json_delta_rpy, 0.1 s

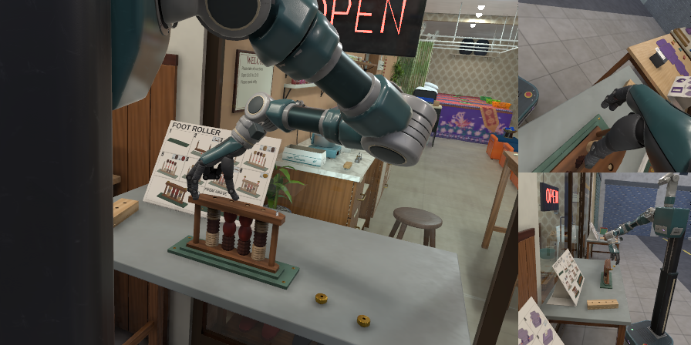R 397 -140 193, 0 -3 -100, 1 100 -3, 78, tips 15 0 125, 23 91 126, 6 96 125, -10 40 66, -21 39 60. Base. Camera -457 -191 504, 96 -5 -28, -3 -100 9

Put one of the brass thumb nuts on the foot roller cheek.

{"arm": {"position": {"x": -19.5, "y": -14.9, "z": -10.0}, "rotation": {"roll": -0.1, "pitch": -0.3, "yaw": -7.9}, "grip": 0.69, "index": {"index_x": 0.5, "index_y": -4.9, "index_z": 0.4}, "middle": {"middle_x": 0.0, "middle_y": -4.2, "middle_z": 0.4}}}
